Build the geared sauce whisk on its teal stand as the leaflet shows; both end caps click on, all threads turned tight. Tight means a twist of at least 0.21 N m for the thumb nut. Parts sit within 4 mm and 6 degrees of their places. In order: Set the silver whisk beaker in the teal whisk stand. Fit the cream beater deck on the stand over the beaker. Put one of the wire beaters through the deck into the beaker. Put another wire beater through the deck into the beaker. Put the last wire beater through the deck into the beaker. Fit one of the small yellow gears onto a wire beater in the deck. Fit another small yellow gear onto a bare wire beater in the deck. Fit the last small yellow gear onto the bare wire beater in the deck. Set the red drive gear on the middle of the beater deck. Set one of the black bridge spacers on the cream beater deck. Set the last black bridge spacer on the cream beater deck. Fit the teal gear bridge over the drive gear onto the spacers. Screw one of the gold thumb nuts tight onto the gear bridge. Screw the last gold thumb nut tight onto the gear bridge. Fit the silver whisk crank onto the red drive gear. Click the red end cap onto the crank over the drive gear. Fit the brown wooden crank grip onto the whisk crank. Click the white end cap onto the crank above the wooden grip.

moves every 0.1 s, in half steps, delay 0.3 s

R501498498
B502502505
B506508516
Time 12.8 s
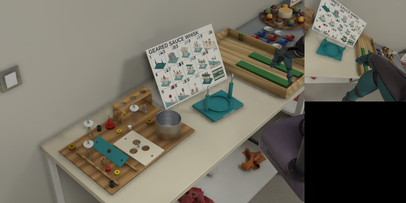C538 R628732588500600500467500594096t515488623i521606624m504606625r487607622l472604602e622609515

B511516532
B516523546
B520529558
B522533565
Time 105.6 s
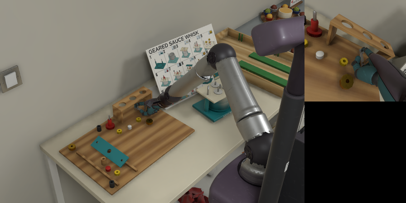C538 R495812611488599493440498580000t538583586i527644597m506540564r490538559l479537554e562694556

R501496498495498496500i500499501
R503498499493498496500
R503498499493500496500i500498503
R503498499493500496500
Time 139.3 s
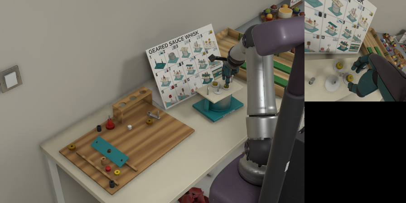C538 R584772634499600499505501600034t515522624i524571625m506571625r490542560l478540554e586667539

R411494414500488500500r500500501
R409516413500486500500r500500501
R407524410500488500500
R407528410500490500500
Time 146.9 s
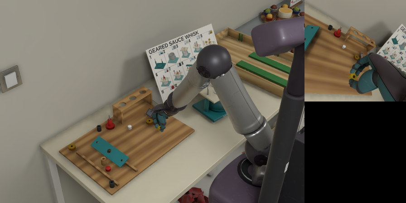C538 R509783568501600499454501589013t515532624i524559625m506560625r490543556l478542551e545660496

R566476562501496503500
R565478559499496502500
R567476560500494500500
R567476560
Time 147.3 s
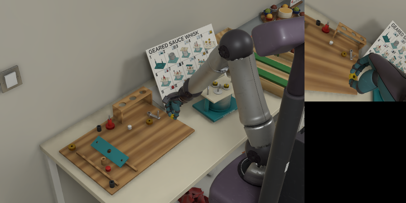C538 R522778580501600500451501587013t515532624i524559625m506560625r490543556l478542551e562656510

R572476564500496500500
R578474570499494502500e611518539
R584470576499494502500e618526537
R589468582501492503500
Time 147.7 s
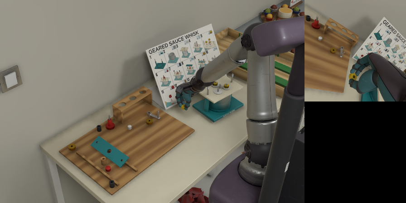C538 R536773592501600500448501585013t515532624i524559625m506560625r490543556l478542551e586656522

R592466585502492501500
R596466586502492501500
R594468584500492500500
R593472583500492500500
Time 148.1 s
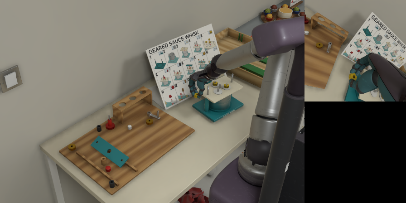C538 R552768607501600500444500583013t515532624i524559625m506560625r490543556l478542551e608662528

R581490573500492500500
R565520557
R542542537t501513496i499494498m500493496
R523546518t501512497m500493497
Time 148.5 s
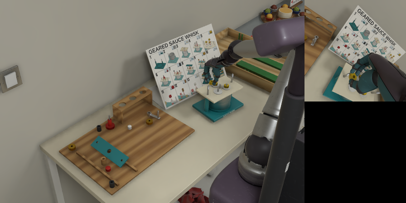C538 R567763621501600500440501580013t515532624i524559625m506560625r490543556l478542551e621669531

R509534505t501511497i499495499m500494498
R501518498m500494498
hold
hold
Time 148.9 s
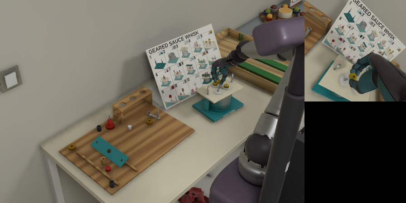C538 R575770628501600499439501579013t515531624i524559625m506560625r490543556l478542551e627677537

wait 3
R499498496
R497498495
hold
hold
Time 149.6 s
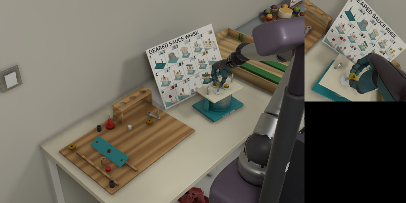C538 R575772628501600500439501579013t515531624i524559625m506560625r490543556l478542551e628678538

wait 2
R501502496
R499506496
R499510496
R499510496502500501500
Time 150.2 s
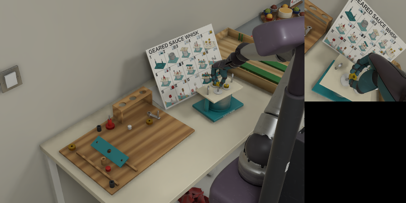C538 R574772627501600500439501579013t515531624i524559625m506560625r490543556l478542551e627678538

R501510496
R502510494
R501510496
R499510496
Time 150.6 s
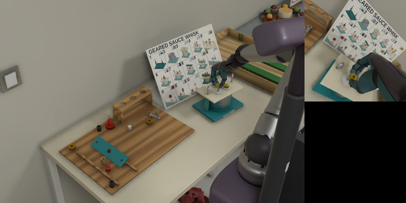C538 R574774627500600500439500579013t515531624i524559625m506560625r490543556l478542551e627679538

R499510497
R499510497
R499510497
R499510496
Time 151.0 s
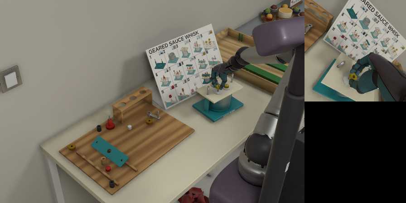C538 R574776627500600500439500579013t515531624i524559625m506560625r490543556l478542551e628680539

R501512496
R501512498
R501510498
R499508497
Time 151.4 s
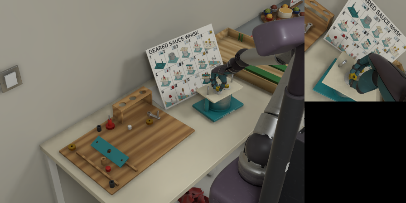C538 R574778627500600500439500579013t515531624i524559625m506560625r490543556l478542551e628680539

R499506497
hold
Rt501512497i499494498m500493497
Rt502514496
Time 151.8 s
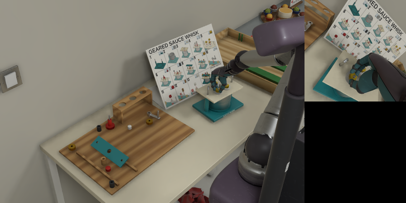C538 R574780627500600501439500579013t515531624i524559625m506560625r490543556l478542551e628681540

Rt502516495i499493497m500492496
Rt501513496i499494498m499493497
R501500496t500505498i499498499m500498499
R501498496t500499500i500501500m500501500
Rt500497500i500503500m500503500
R501494498t500495500i500505500m500505500
R501482498t500491500i500512500m500510500r500499502l500499501
R499462497t500495500i500509500m500508500r500498506l501498505
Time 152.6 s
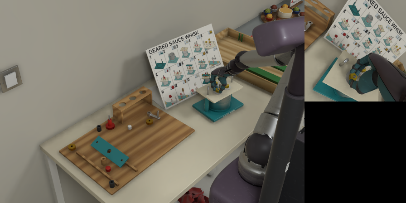C538 R574781627500600501439500579015t515530624i524559625m506561625r490543556l478542551e628681540

R487440494m500504500r500498504l500499504
R472426489r500497504l500499503
R445434482500494500500r500498503l501498503
R422458476500490500500r500499503e471482499
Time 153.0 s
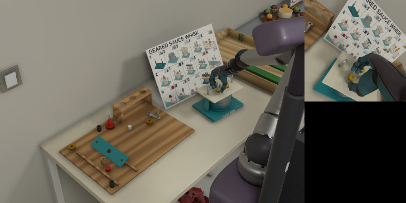C538 R574778627500600500439500579032t515523624i524569625m506570625r490542558l478541553e628680539

R401486474500486500500l501499502e464492513
R388504469500484500500r500500502l500500501
R380514467500482500500
R378516466500484500500r500501501l500501501
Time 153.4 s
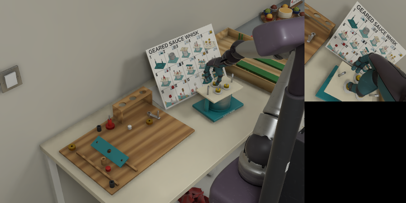C538 R564766624500600501436500577032t515523624i524570625m506570625r491539564l479538558e622674537

R378516466499484502500r500501501
R378516466499484502500l500501501
R378516466500484500500l500500501
R378516466502484501500
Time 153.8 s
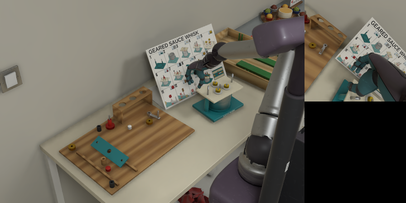C538 R544769620501600500429500570032t515523624i524570625m506570625r491539565l479538558e613674541

R379516464502484501500
R379516464502484501500
R380516467500484500500
R378516466500484500500
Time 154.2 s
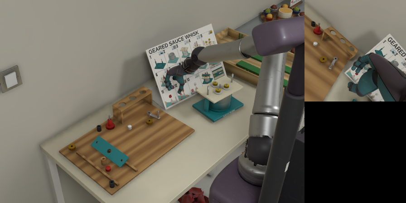C538 R521772614500600500422500563032t515523624i524570625m506570625r491540566l479539560e600675546

R380516467500486500500
R378516466500486500500
R380516467502484501500e422544519
R378516466501484503500e423550517
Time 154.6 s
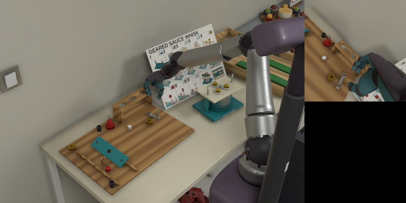C538 R499775609500600500416500554032t515523624i524570625m506570625r491540566l479539560e585679551

R380516467499484502500
R382516467499484502500
R394516469500486500500
R409518474502488501500
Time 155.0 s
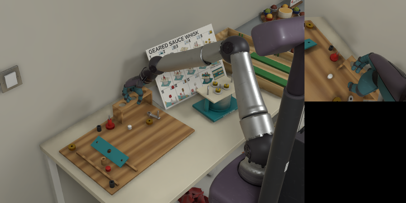C538 R476779603500600500411500546032t515523624i524570625m506570625r491540566l479539560e570686554

R439522482502492501500
R468528489
R489522496
R498512499
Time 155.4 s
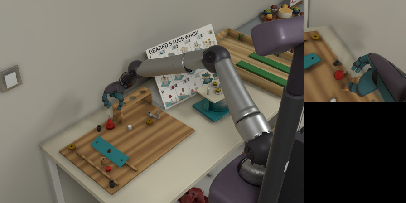C538 R455782598500600500407501537032t515523624i524570625m506570625r491540566l479539560e556696555

hold
hold
hold
hold
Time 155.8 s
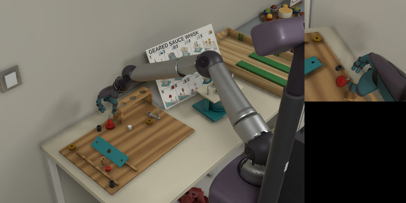C538 R451786597500600500406500535032t515523624i524570625m506570625r491540566l479539560e552700555

hold
R504498501
hold
hold
R503498499
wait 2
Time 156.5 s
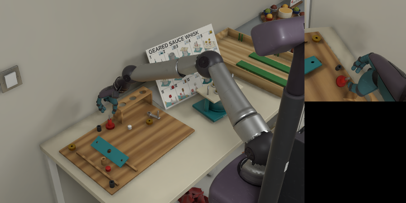C538 R451786597500600500407500535032t515523624i524570625m506570625r491540566l479539560e552701555

R503514497t500502500
R503532497t501508499i499497500m500497500r499500499l500500499
R504550495499498502500t500503500i500499500m500499500r499500500
R501556496t501508498i499496499m500496499r500500498l500501498
R503554499t499497501i500501501m500501501r500500501l500500501
R503544499500500500500i500501501m500501501
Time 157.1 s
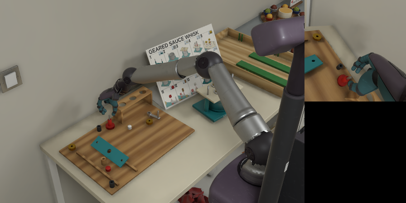C538 R451790597500600500406500535027t515527624i523569625m506569625r490540565l479539559e551701555

R503526499t499495501
hold
Rt500499500
hold
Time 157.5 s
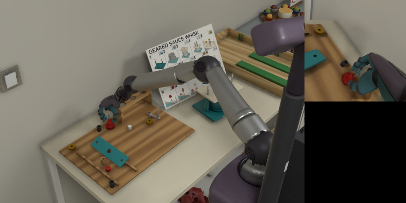C538 R451800597500600500406500535029t515525624i523569626m506569625r490540566l478539560e550708557

hold
Rt500505500i500494500m500495500
hold
Rt500505500i500493500m500494500
Rt500504500i500493500m500494500
R503500499t500504500i500493500m500494500
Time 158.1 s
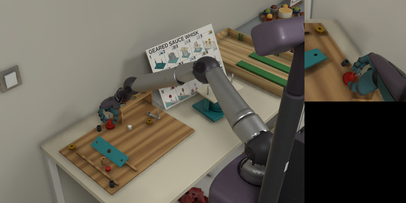C538 R451800597500600500406500535027t515525624i523568626m506568626r490540566l478539560e550708557

Rt500504500i500493500m500494500
Rt500500499i500493500m500499500
Rt501506498i500497498m500497498l501500499
Rt501514496i499495497m500494497r500500497l501500498
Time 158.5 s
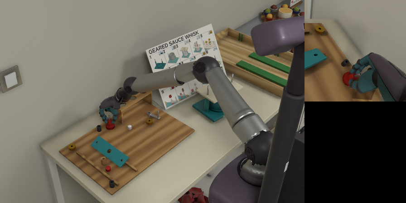C538 R451800597500600500406500535013t515531625i524559626m506560626r490540566l478539560e550708557

Rt502520494i498494496m499492496l501500497
R500488500t501515496i498494498m499494498r500500497
R502472501i498493498m499493497r500500497l501500497
R502448501r500500497
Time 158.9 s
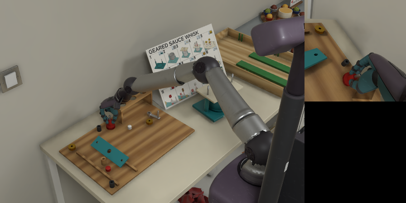C538 R451801597500600500406500535010t515532624i524556626m507558625r490540565l479539559e550708557

R503424499t501514495i498492497m500492496r500500497l501501498
R506404500t501515495r500500497l500500498e522456490
R516388503l500500498e530450491
R535386509t501516495i499492497r500501497l500500498
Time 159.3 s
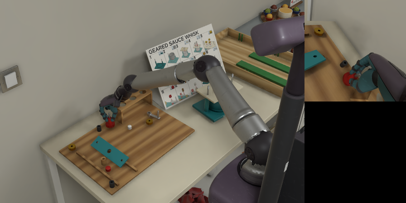C538 R451796597500600500406500535009t515533624i524556626m506559626r490540561l479539555e550705556

R556392516l500501498
R580414524500506500500t501517494m500492496
R599438531500514500500r500501499l500501499
R613462533498520499500i498491496m500491496l500501499
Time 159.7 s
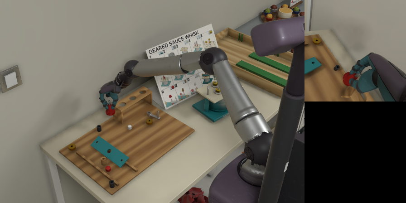C538 R453777597499600500406499535009t515533624i523556626m506558625r490540558l479539553e556696554

R619480535498520499500t502517494r499502499
R621488536500518500500t502518494l500501500
R620492538500516500500l500501500
R621492536500516500500t502519494m499490496e578478492
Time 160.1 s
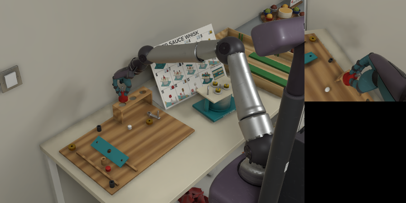C538 R470765602499600500409499541009t515533624i524556625m506559625r490541557l478541551e570684552

R621492536498516499500t502519493
R621492536500514500500
R621492536500514500500
R621494536500514500500
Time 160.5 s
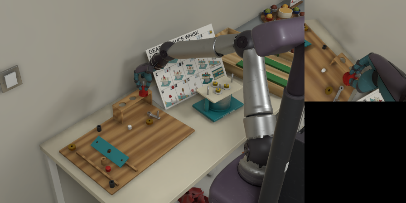C538 R495763610499600500415499553009t515533624i524556625m506559625r490542556l478542551e588677548

R621492536500516500500
R621492536500516500500
R621492536501516498500
R621492536498516499500
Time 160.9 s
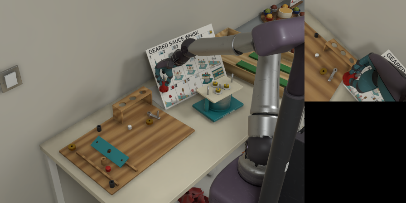C538 R515762615499600500419499559009t515534624i524556625m506559626r490543556l478542551e598675546

R621492536498514499500
R621492536500514500500e562510485
R619492535501516498500e559512486
R619492535501516498500e553512486
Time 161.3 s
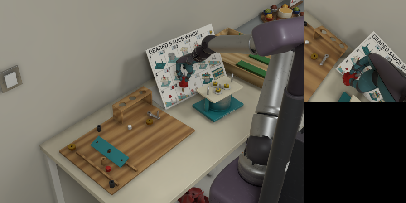C538 R540761623499600500427499568009t515534624i524556625m506559626r490543556l478542551e613674541

R617492534500516500500e547512486
R606500531500514500500
R587516524500512500500
R558530515
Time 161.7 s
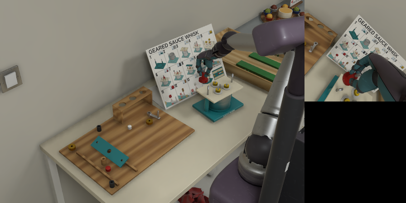C538 R560760629500600500433500574009t515534624i524556625m506559626r490543556l478542551e621675539

R531536508
R512530502
R503518499
hold
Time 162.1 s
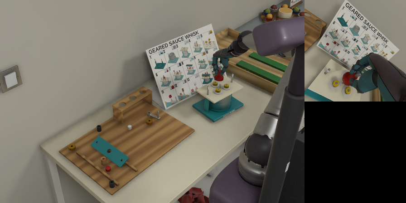C538 R577763634499600500439500579009t515534624i524556625m506559626r490543556l478542551e628679538

hold
hold
Rm499489495
hold
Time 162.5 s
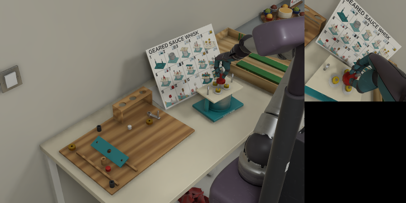C538 R578766634500600500439500579009t515534624i524556625m506559626r490543556l478542551e628681539

R499498496
R497498495
hold
hold
hold
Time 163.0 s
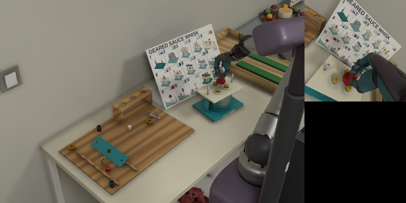C538 R578767634500600500439500579008t515534624i524556625m505559626r490543556l478542551e628680539

R501498496502500501500
R499500496504500501500
R500504494508500501500
R500506494509500499500
R501508492509500499500
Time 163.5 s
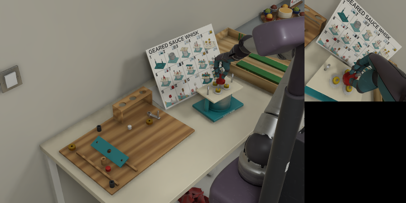C538 R578767634500600500439500579008t515534624i524556625m505559626r490543556l478542551e628680539

R499510496
R499512496t501517494i497490496m500489494
R499512497502500501500
R499510497
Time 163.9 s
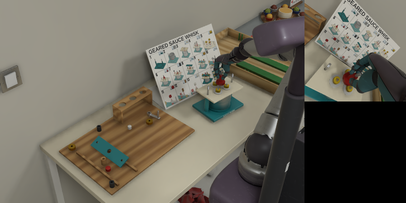C538 R578768634500600505439496579008t515534624i524556625m505559626r490543556l478542551e629680538

R499510497
R501510498
R501512496
R501512496
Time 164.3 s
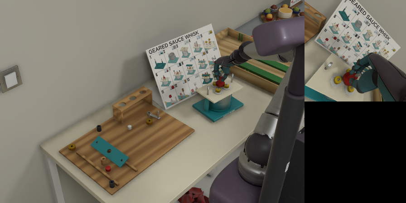C538 R577770634500600506439495579008t515534624i524556625m505559625r490543556l478542551e629680538

R499512497
R499510497
hold
hold
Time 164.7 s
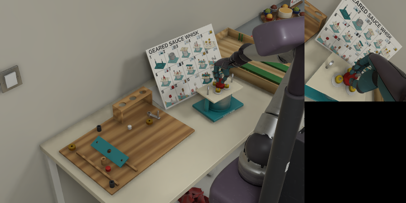C538 R578773634499600506439495579008t515534624i524556625m505559625r490543556l478542551e629682539

Rt500518494
hold
hold
hold
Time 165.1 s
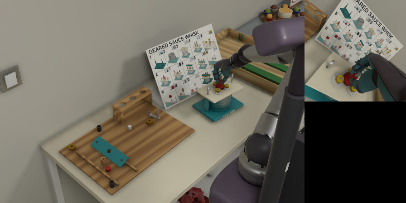C538 R577774634500600506439495579008t515534624i524556625m505559625r490543556l478542551e629682540

hold
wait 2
Rt500516494i498492497m500490495
Rt500507498i499496499m500495498
R501498498t500499500i500501500m500501500
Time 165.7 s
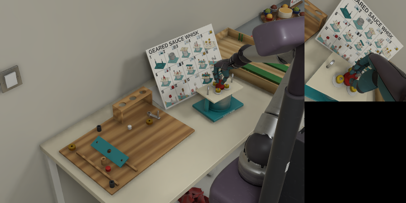C538 R577774634500600506439495579008t515534624i523555625m505559625r490543556l478542551e629682540

R501494498t500497500i500502500m500502500
R501478498t500496500i500504500m500504500
R499458497t500492500i501512500m500508500r500498502l500499501
R495430496i500511500m501507500r500498506l501498505
R486410491t501497500i500507500r500500505l500499503
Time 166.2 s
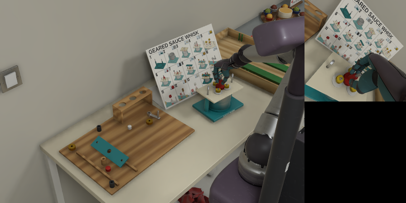C538 R577774634500600506439495579013t514531624i524558625m505561625r490543556l478542551e629682540

R461404485r500500503l501499505
R432414476r500500502l501499504
R402446466r500500502
R387482460498500499500r500500502l500500502e435468498
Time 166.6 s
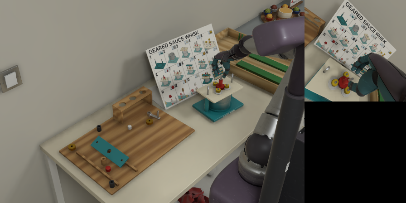C538 R576761633499600506439495579028t515525624i524568625m506568625r490541561l478540555e628677536

R381514459r500500502
R380530460498500499500r500500502l500500501
R380536460
R380536460498498499500r500499501
